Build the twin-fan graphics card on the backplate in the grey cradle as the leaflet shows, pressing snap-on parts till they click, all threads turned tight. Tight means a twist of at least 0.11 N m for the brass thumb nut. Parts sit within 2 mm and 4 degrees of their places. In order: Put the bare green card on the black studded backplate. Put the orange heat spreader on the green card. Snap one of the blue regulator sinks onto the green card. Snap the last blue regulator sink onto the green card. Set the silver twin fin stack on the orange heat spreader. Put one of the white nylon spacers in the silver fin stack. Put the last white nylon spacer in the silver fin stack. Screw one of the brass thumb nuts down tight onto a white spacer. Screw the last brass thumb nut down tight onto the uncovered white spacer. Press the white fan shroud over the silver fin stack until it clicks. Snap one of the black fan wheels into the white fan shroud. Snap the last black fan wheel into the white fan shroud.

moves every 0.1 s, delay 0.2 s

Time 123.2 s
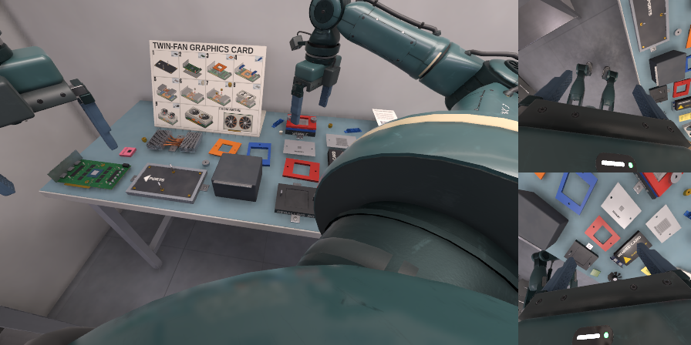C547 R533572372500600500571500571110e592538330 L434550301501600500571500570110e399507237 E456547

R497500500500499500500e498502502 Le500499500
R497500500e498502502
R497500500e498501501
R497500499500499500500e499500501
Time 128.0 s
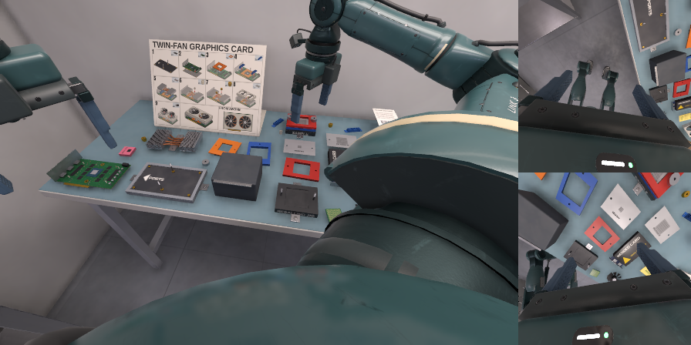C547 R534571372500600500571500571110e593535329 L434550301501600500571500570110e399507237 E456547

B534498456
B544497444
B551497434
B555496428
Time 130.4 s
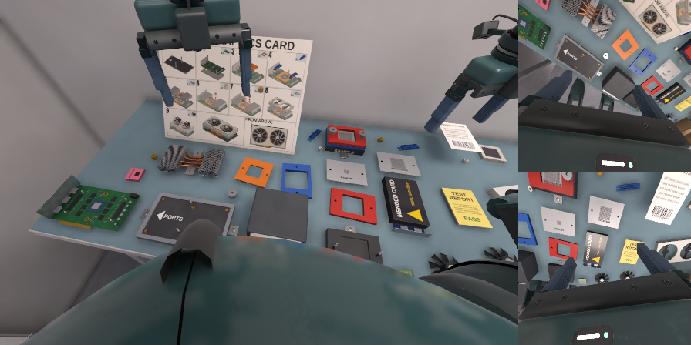C553 R608569330500600500598500519110e632533262 L486548328500600499598500518110e420505294 E490553

hold
hold
hold
hold
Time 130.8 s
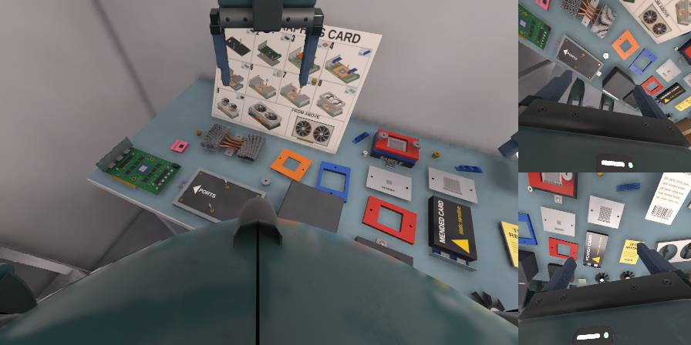C554 R623568311500600500600500501110e636532239 L503547329500600499600500501110e432505308 E500554

hold
L494504500500497500500
L486510501500494500500
L473519502500488500500
L462526502500484500500
L453532503500480500500
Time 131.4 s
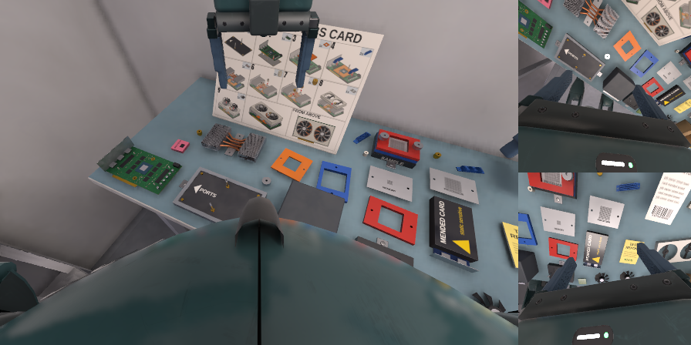C554 R623569310500600500600500501110e636532239 L500549329500600499600500504110e430505308 E500554

L449536503500478500500
L447537503500476500500
L447537503500476500500e456516480
L448536503500477500500
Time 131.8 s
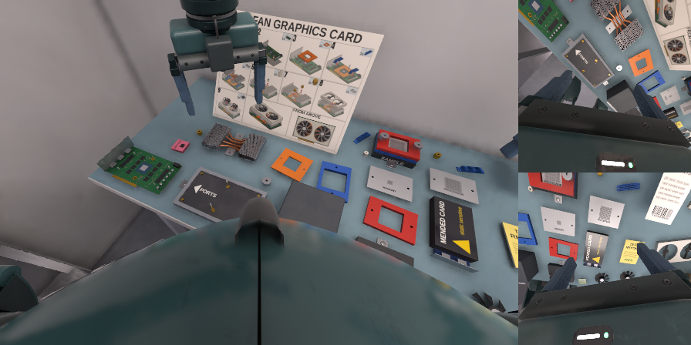C554 R624568310500600500600500501110e636532239 L483561330500600499595500531110e413512305 E500554

L448536502500477500500
L448537502500477500500
L448537503500477501500
L448536503500477501500
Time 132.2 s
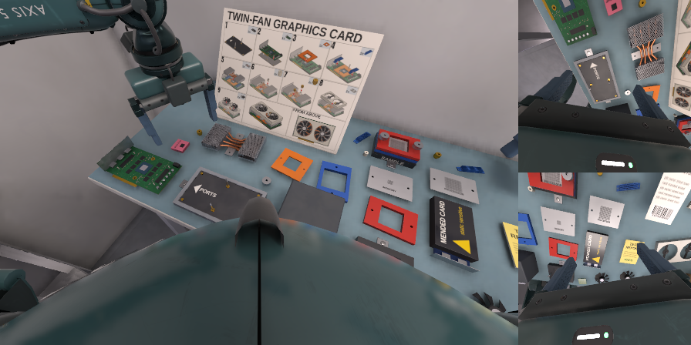C554 R624568310500600500600500501110e636532239 L461577331501600500579500561110e395519296 E500554

L450534503500478500500
L456530502500481500500e480511476
L465525502500485500500
L478515502501490501500
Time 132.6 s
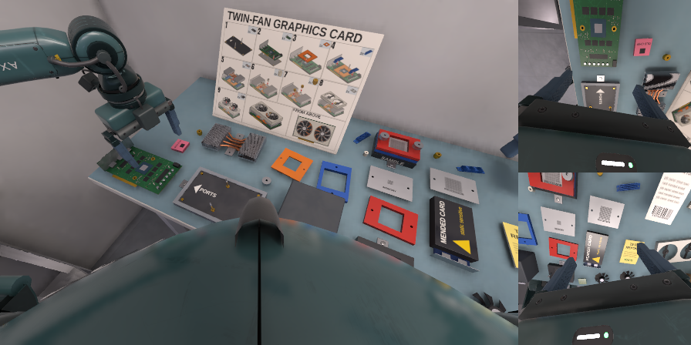C554 R624568310500600500600500501110e636532239 L440592332500600499556500583110e382528285 E500554

L489507501500495501500
L497502500
L499501500500500500500
hold
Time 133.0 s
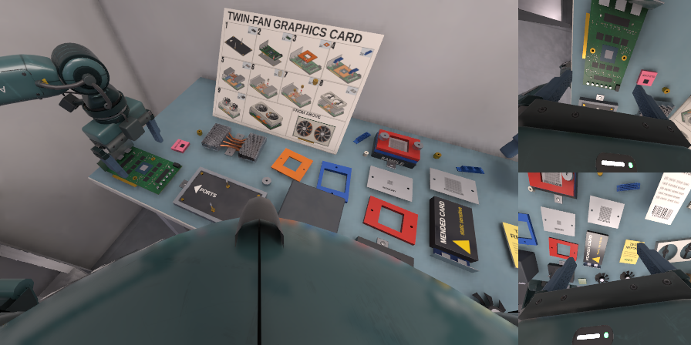C554 R624568310500600500600500501110e636532239 L429599332500600500542500591110e379530279 E500554

hold
hold
L501504500
L501509501
L500518501
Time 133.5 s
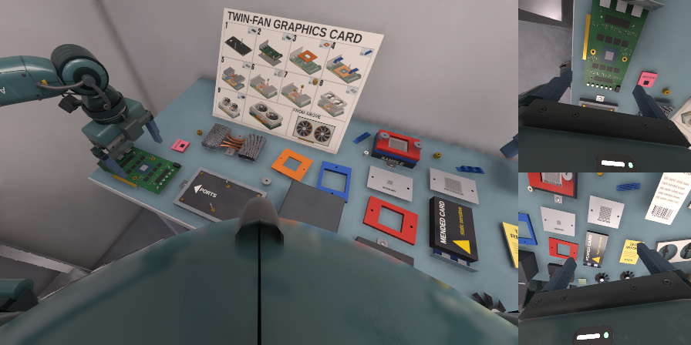C554 R624568310500600500600500501110e636532239 L429599332500600500542500591110e378530279 E500554

L500523502
L501526501
L501524502500499500500
L500521501
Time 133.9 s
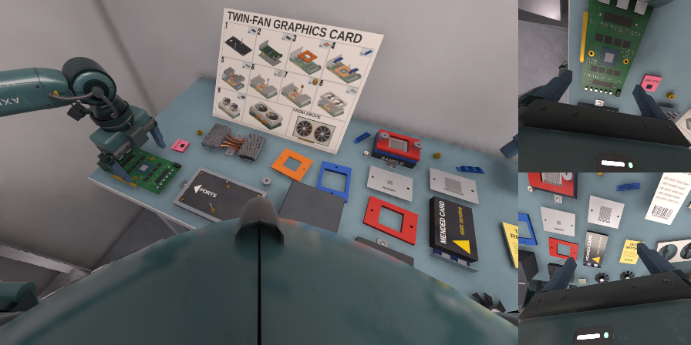C554 R624568310500600500600500501110e636532239 L429606333500600500542500591110e379532280 E500554

L500517501
L500512500
L500508500
hold
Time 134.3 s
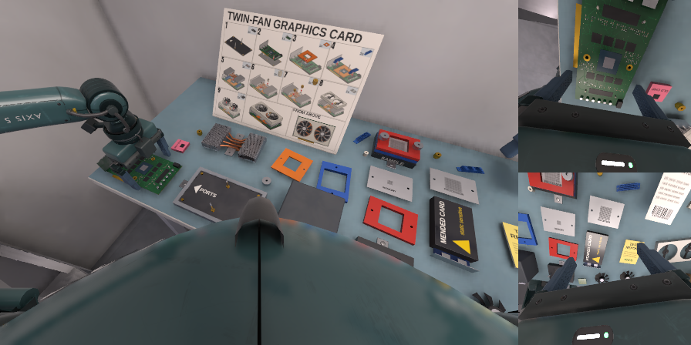C554 R624568310500600500600500501110e636532239 L429615333500600499541501591110e380536282 E500554

L500501500
L500500500500500500484
hold
hold
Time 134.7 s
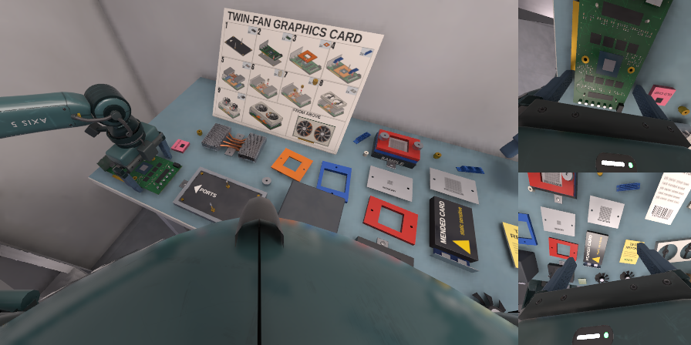C554 R624568310500600500600500501110e636532239 L429617333500600500541501591110e381537283 E500554

hold
hold
L500500500500500500494
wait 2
L500493500
L501485499
L505474498e498488498
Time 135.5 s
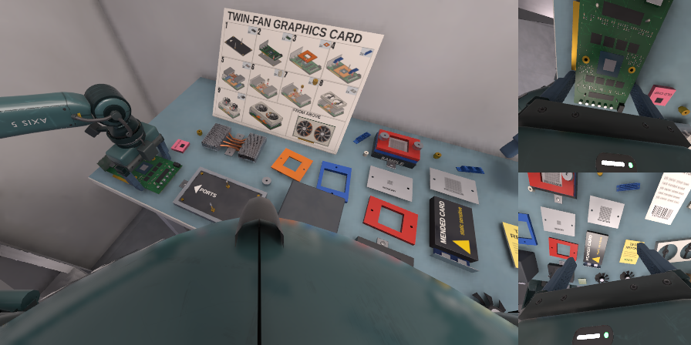C554 R624568310500600500600500501110e636532239 L429617333500600499541501591100e381537283 E500554

Re500500500 L512466496e500485500
L526467492e504486506
L540474487e513490516
L553483484e519492524
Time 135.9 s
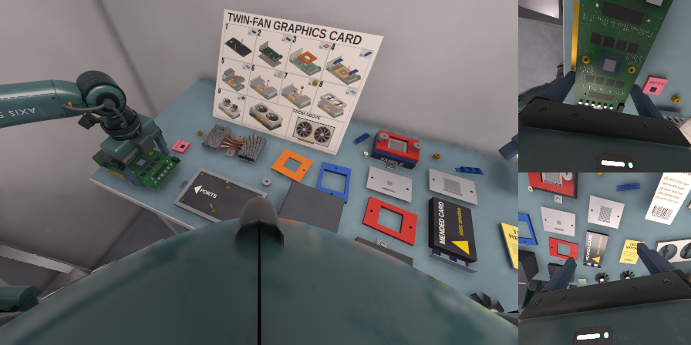C554 R624569310500600500600500501110e636532239 L431608332500600500541500591100e380533282 E500554

L560492481e528495531
L564497480e535497535
L564500480500499500500e540498535
L562501481
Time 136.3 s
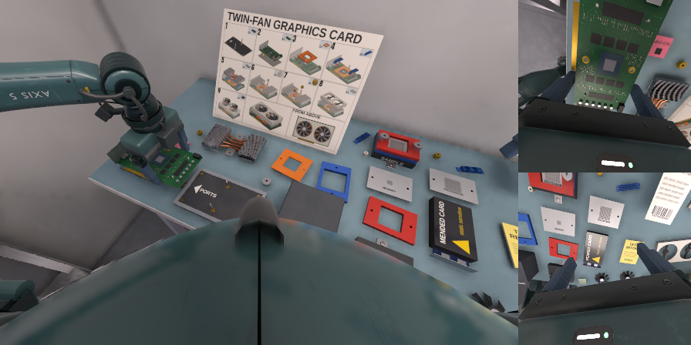C554 R624569310500600500600500501110e636532239 L451600326500600500541501591100e388530291 E500554

L557504482
L545508486500500499500
L530512490
L515510495
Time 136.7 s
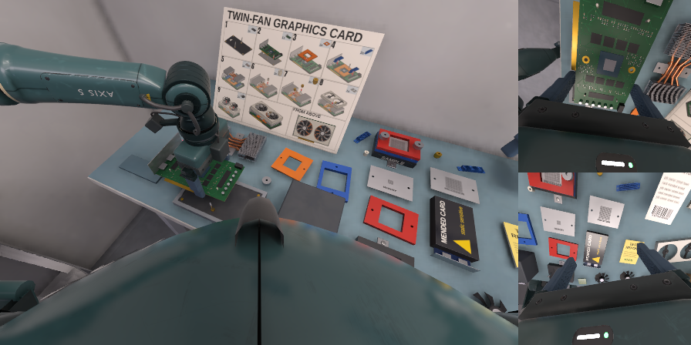C554 R624568310500600500600500501110e636532239 L477600318499600499540501592100e406529305 E500554

L506506498
hold
L500501500
hold
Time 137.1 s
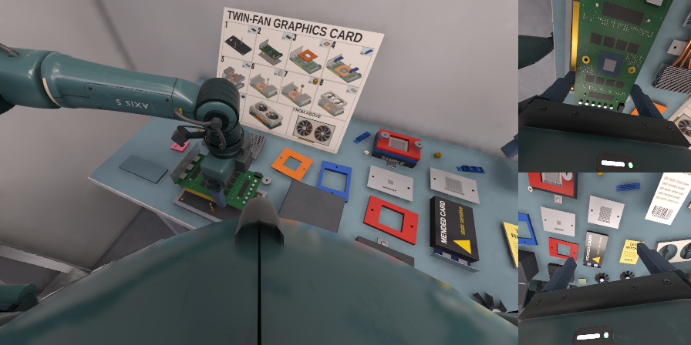C554 R623568310500600500600500501110e636532239 L485604316500600499540501592100e413532309 E500554

hold
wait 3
L500500499
L499500497
L499500495
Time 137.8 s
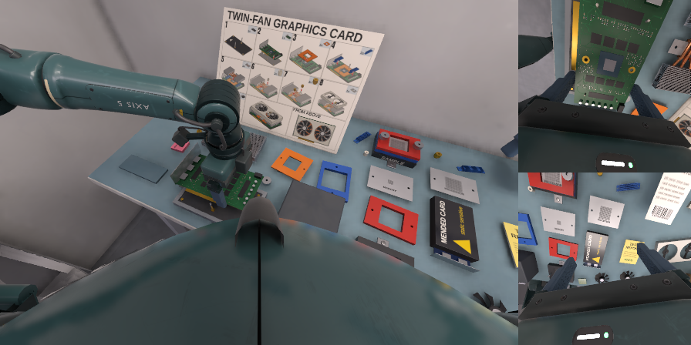C554 R624568310500600500600500501110e636532239 L485604316500600499540501592100e413532309 E500554

L499500494
L499501494
L498501494500501501500
L498501494
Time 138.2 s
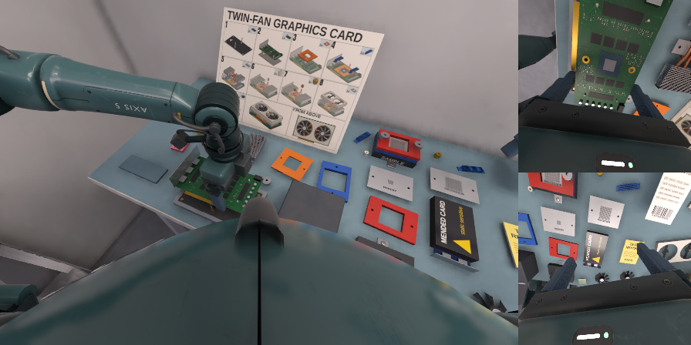C554 R624568310500600500600500501110e636532239 L485604314500600499540500592100e413532308 E500554

L499501494
L499501495
L499500495
L499501495501501500500
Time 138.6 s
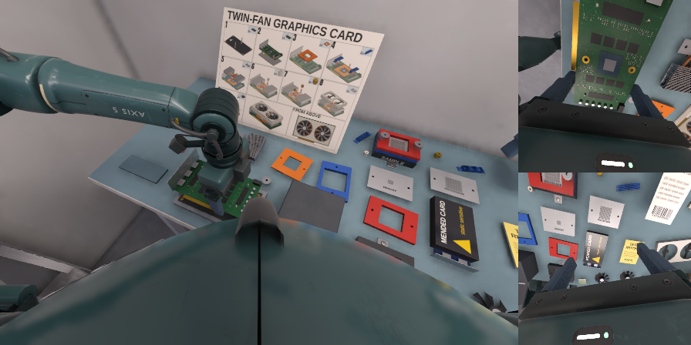C554 R624568310500600500600500501110e636532239 L485605311500600499541501591100e412532308 E500554

L500504497
L500506499500500500500
L500506501
L500505500
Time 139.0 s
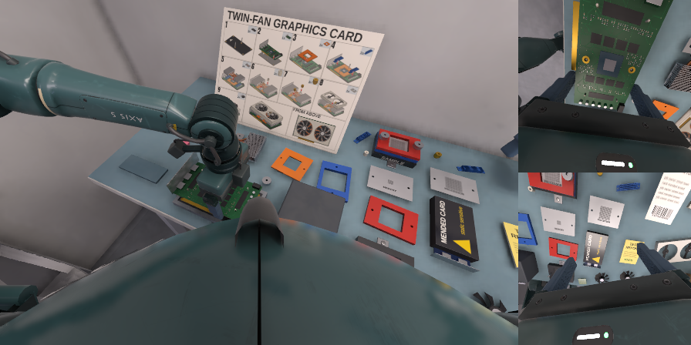C554 R624568310500600500600500501110e636532239 L484606310500600500541500591100e412533308 E500554

L500505500
L500505500
L500506500
L500506500
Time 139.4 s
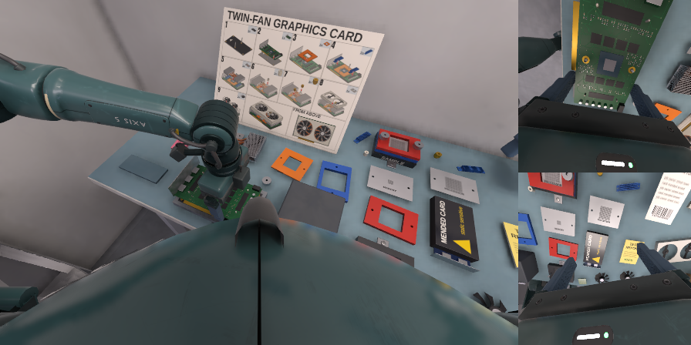C554 R624568310500600500600500501110e636532239 L484608310500600500541500591100e412534308 E500554

L500506500
L500506500
L500506500
L500505500
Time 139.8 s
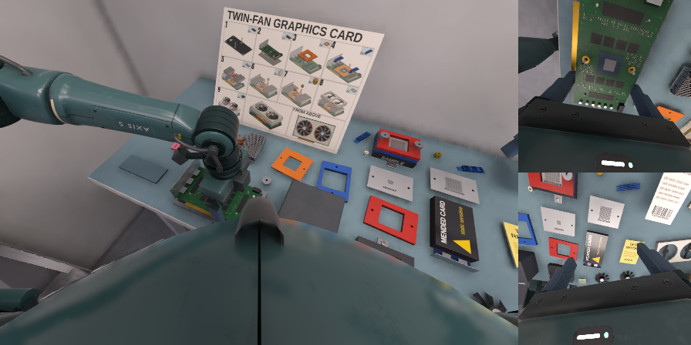C554 R624568310500600500600500501110e636532239 L484611310500600500541500591100e412536308 E500554

L500505500
L500505500
L500504500
hold
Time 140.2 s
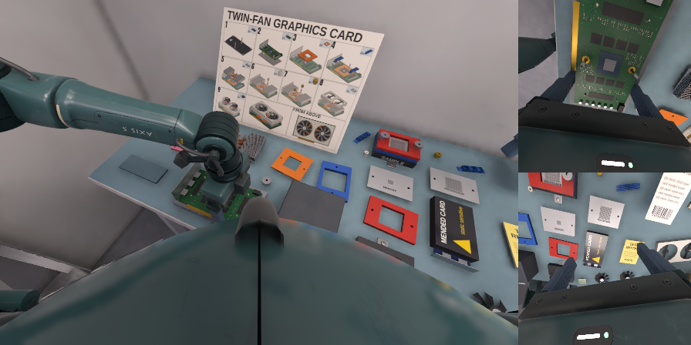C554 R624568310500600500600500501110e636532239 L484614310500600500541500591100e413537309 E500554

hold
L500502500501500500511
L500501500
hold
hold
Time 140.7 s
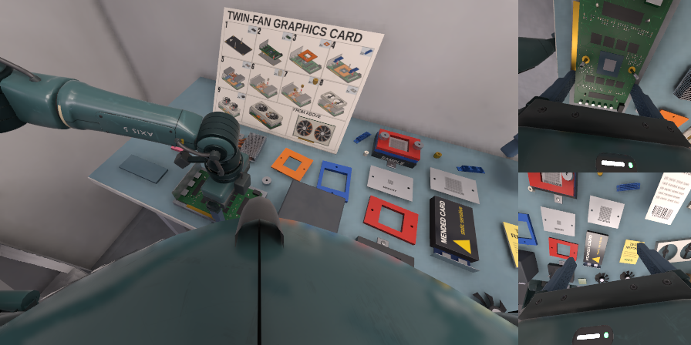C554 R623568310500600500600500501110e636532239 L484614310500600500541500591104e413537309 E500554

hold
L500501499
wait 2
R502502502500504500460 L499495499
R504505505500508500460 L499486499e500488500
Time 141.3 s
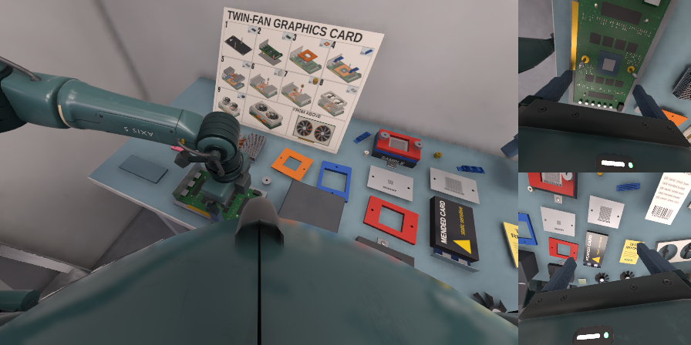C554 R624568310500600500600500501110e636532239 L485614310500600500541500591110e413537309 E500554

R508510509500516500460 L500472500
R511515512500522500460 L502462501500501500500
R513518515500528500460 L504459503500506500500
R515519517500531500460 L509463507500512500500
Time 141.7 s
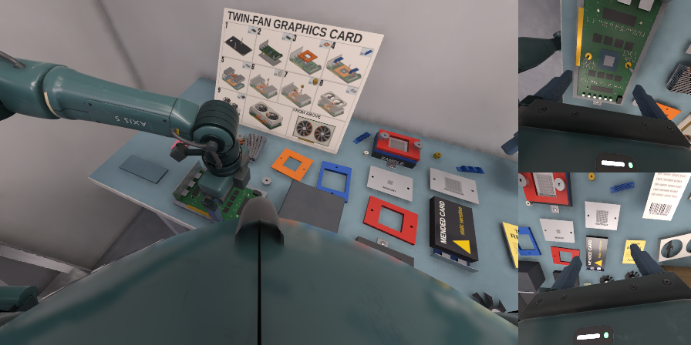C554 R626571313500600500599500485084e636532240 L484606310500600500541500591110e413533308 E500554

R515520518501532500460 L516474512499520501500
R516521518501532500464 L522485516499527501494
R515521517500532500500 L525494518500531501500
R516520518500532500500 L527499520500533500500
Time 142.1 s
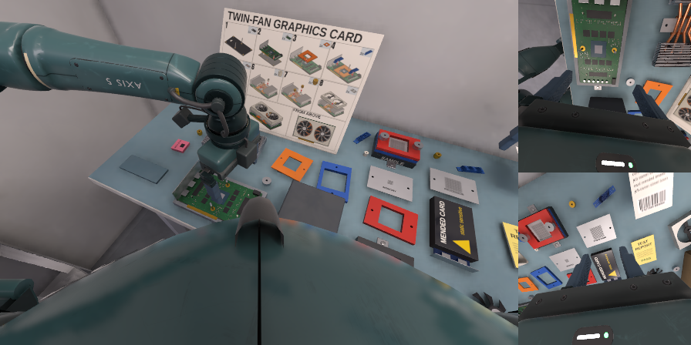C554 R632579320500600500583500444048e635535245 L489593313499600500560501580110e415526309 E500554

R515520518501532499500 L527501521500534500500
R516521518501532499500 L527501521500535500500
R515523517500532500500 L528502520500535500500
R515526517500532500500 L528503520500535500500
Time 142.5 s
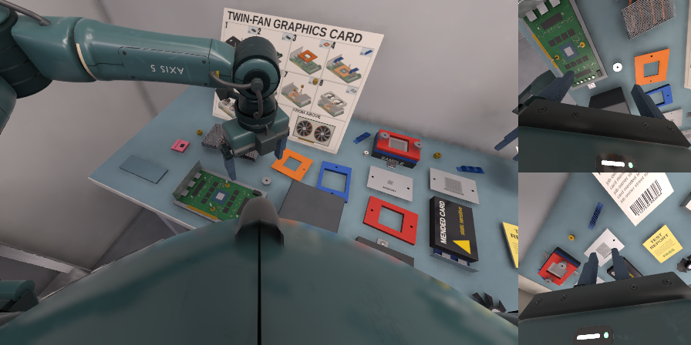C554 R638588327500600500549500413025e634538252 L500592322499600500590501544104e426527312 E500554

R514529516501530500500 L527504520500535500500
R513531515501526499500 L527505521500535500500
R510530510500519499500e494508513 L527507520500534500500
R506526507500512500500e496504511 L526508520500533500500
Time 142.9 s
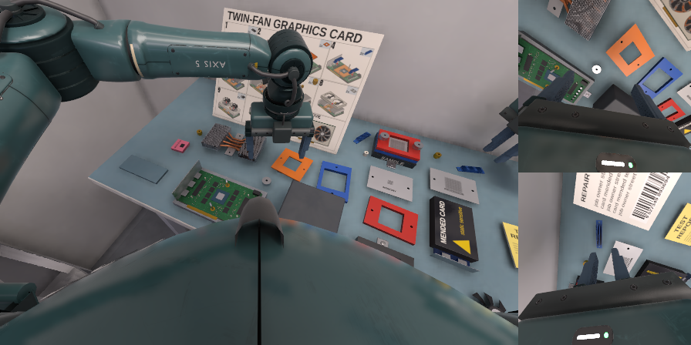C554 R645599334500600500507500400025e632542260 L511593330499600500600501496104e438529315 E500554

R503517503e498502504 L522514517501529500500
R500508501501502500500e500502501 L518521513501523500500
R500502500e500501499 L511525509500515500500
L505527504500507500500
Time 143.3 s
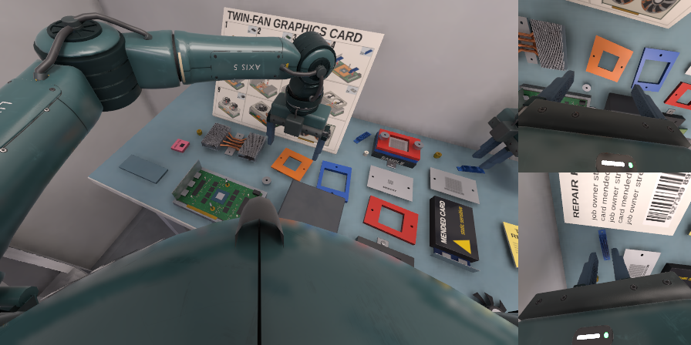C554 R647608337500600500492500400025e630545264 L521598338499600500589501454104e450533315 E500554

L502520502
L500511501
L500503500
hold
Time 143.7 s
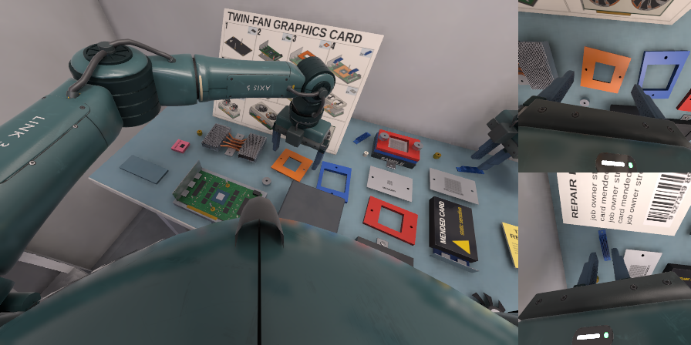C554 R647609337500600500491500400025e630546264 L524608340499600500584501445104e455539314 E500554

hold
hold
L500500500
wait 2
L500505501
L499510502499501499500
L499516503
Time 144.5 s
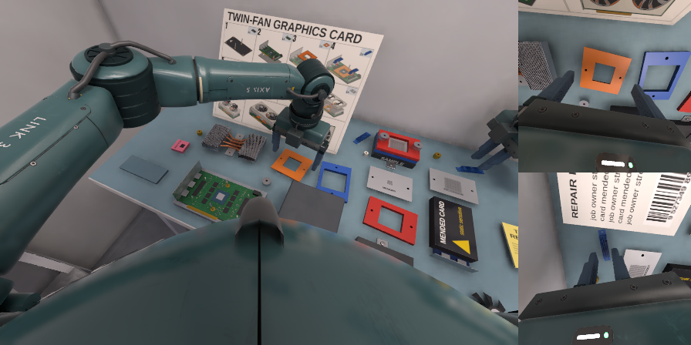C554 R647609337500600500491500400025e630546264 L524608340499600500584501445104e455539314 E500554

L499518503
L500515502
L500510501
L500504500
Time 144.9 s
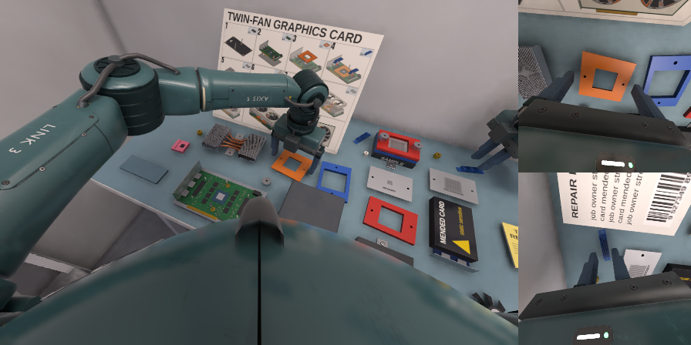C554 R647609337500600500491500400025e630546264 L523615341500600499583500445104e456542314 E500554

hold
hold
L500500500500500500478
hold
hold
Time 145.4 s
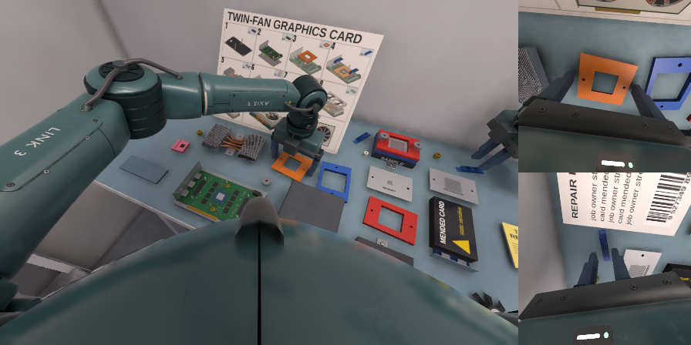C554 R647609337500600500491500400025e630546264 L523617341500600500583500445104e456544313 E500554

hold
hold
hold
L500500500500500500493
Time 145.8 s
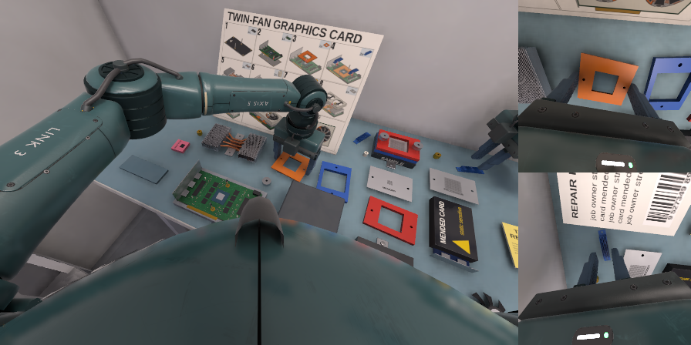C554 R647609337500600500491500400025e630546264 L523617341500600500583500445088e456544313 E500554

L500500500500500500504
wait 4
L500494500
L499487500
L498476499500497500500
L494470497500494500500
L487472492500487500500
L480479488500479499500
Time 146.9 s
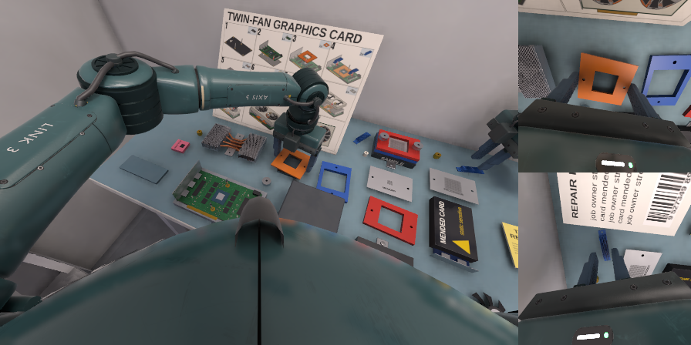C554 R647609337500600500491500400025e630546264 L523612341500600500584500446088e455541314 E500554

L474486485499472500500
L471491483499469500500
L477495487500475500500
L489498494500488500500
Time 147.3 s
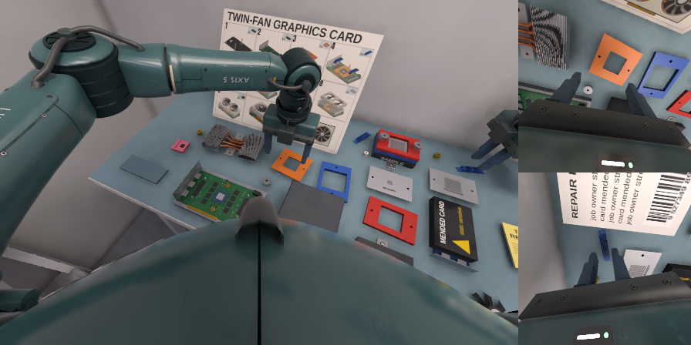C554 R647609337500600500491500400025e630546264 L516602336500600500595499470082e445535315 E500554

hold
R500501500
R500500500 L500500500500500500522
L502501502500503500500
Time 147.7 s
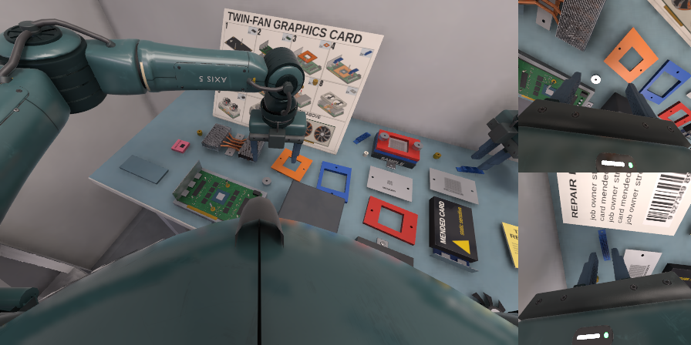C554 R647609337500600500491500400025e630546264 L510601333500600500600500492082e438534315 E500554

L506502504500506500500
L513503508500513500500
L518505512500519500500
L521508514500522501500
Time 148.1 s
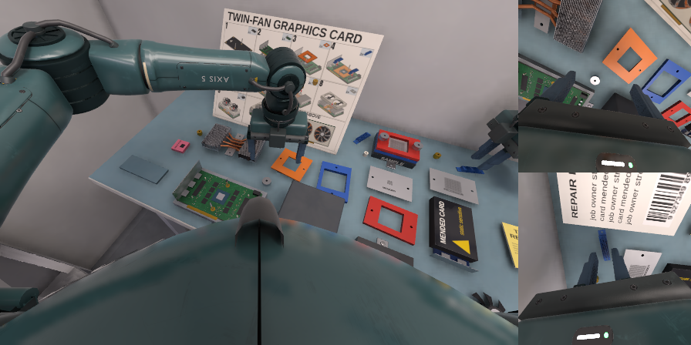C554 R647609337500600500491500400025e630546264 L511601334500600500599500488104e439534315 E500554

L522510514500522501500
L518511511500518500500
L511512508500512500500
L505510504500506500500
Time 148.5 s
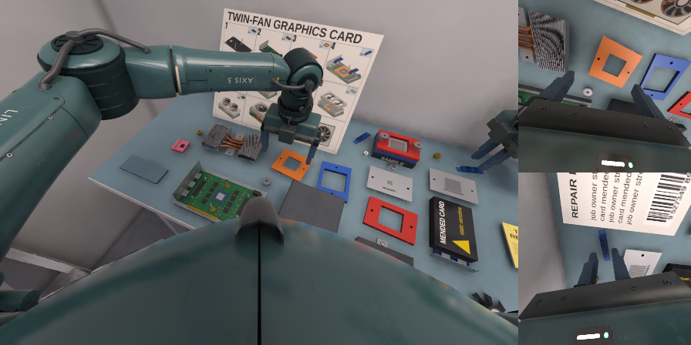C554 R647609337500600500491500400025e630546264 L519604339499600499592500460104e450537315 E500554

L502506502
hold
hold
hold
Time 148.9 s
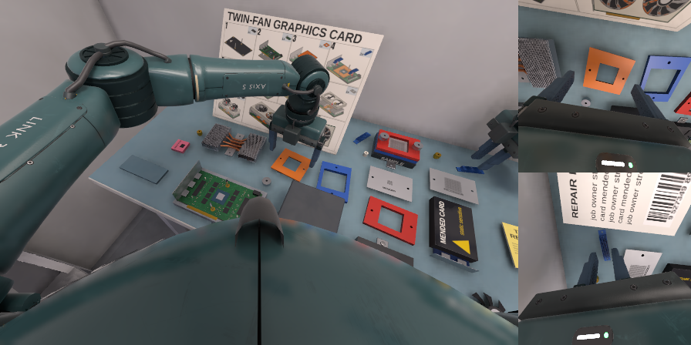C554 R647609337500600500491500400025e630546264 L522608341499600499587500450104e454539314 E500554

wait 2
L501505500500502500500
L502510500501503500500
L503517499501503499500
L503518500500503499500
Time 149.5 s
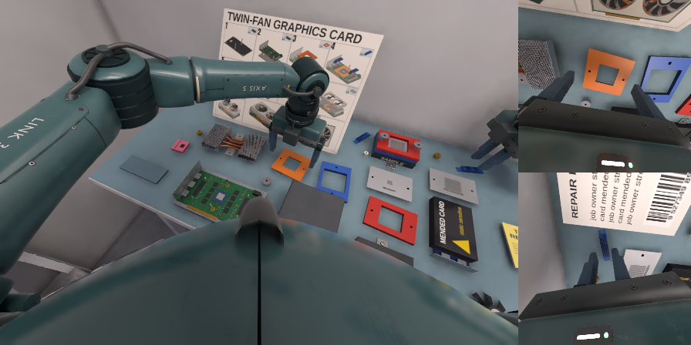C554 R647609337500600500491500400025e630546264 L522609341499600499586500449104e454540314 E500554

L502516500
L501510500
L500505500
hold
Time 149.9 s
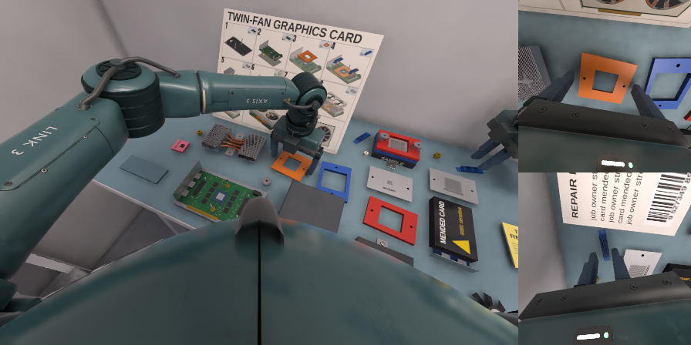C554 R647609337500600500491500400025e630546264 L523616341500600499584500446104e456544314 E500554

hold
L500500500500500500478
hold
hold
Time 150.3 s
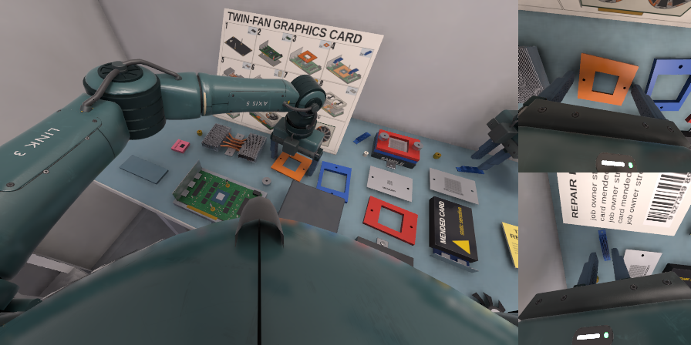C554 R647609337500600500491500400025e630546264 L523617341500600500584500446104e456544313 E500554

hold
hold
hold
L500500500500500500493
L500500500500500500504
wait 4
L500494500
L500486499
L498476498500498500500
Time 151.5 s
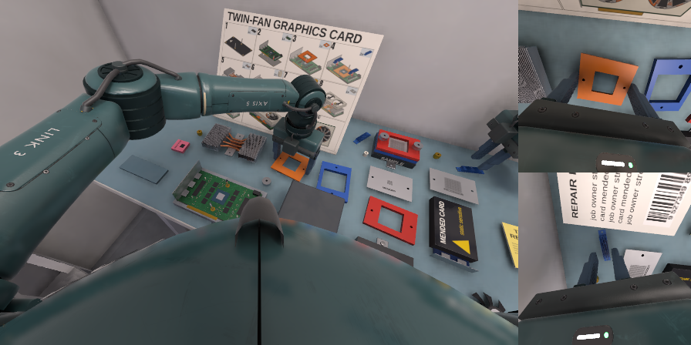C554 R647609337500600500491500400025e630546264 L523617341500600500584500446088e456544313 E500554

L494470497500494500500
L487472493500487500500
L481477489500479500500
L474485485500473500500
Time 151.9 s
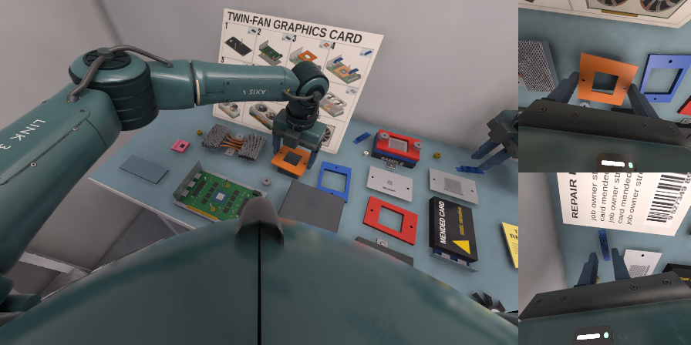C554 R647609337500600500491500400025e630546264 L522608340500600500586500449088e453540314 E500554

L470490482500469500500
L469494481499467500500
L469495482499467500500
L469497482499466500500
